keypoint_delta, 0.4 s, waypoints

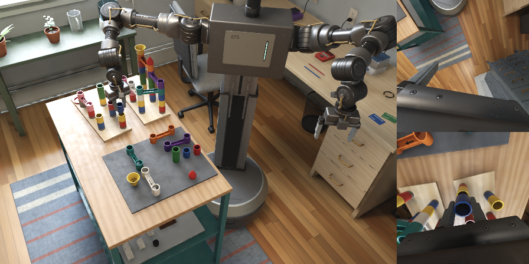R -351 1206 1362, 0 100 0, -79 0 -61, 34. L 527 949 933, 0 100 -1, 99 0 -11, 110. Base. Camera 1368, 2 71 70, 100 -3 0

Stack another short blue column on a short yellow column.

R499510500473499480528499521 L500500500500500500500500500 B500500500
